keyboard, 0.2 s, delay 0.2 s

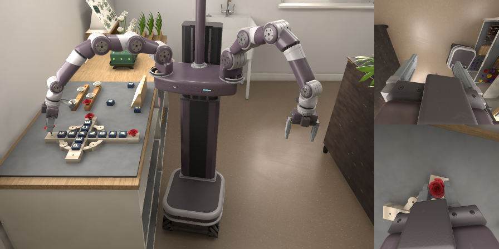R -667 839 1258, -31 94 -13, -39 0 92, 37. L 482 772 1087, 0 100 0, -98 0 18, 94. Base. Camera 932, 0 55 84, 100 0 0

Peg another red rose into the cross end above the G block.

R> a2 f4 x1
